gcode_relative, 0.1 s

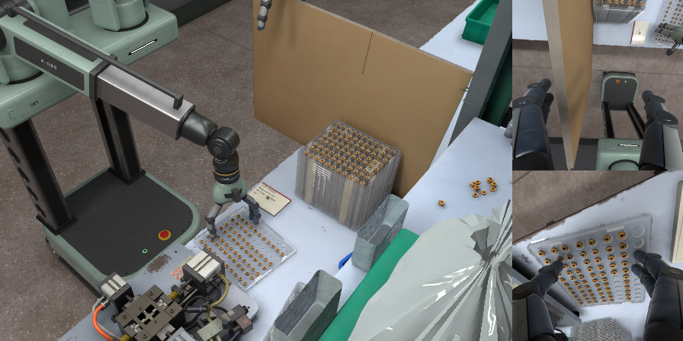R 669 -32 25, 19 -12 -97, 33 94 -5, 101, tips 0 -59 145, 12 59 147, -12 58 147. L 523 323 425, 0 0 -100, 0 -100 0, 126, tips 0 75 145, 12 -74 147, -12 -74 147. Camera 1249 -600 1034, -47 53 -71, 75 66 -1

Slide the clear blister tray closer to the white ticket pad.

T1 G91 G1 X-6.8 Y1.1 Z-0.3 A0.0 B0.0 C0.0 S100.9
